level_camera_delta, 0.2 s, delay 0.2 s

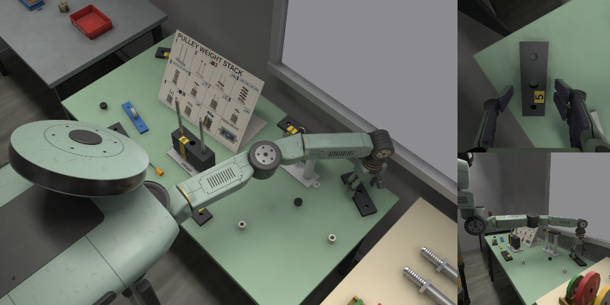R 440 1362 803, 0 100 0, -95 0 -30, 75. Base. Camera 1418, -1 82 57, 100 1 0

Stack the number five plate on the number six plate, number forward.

R500535500
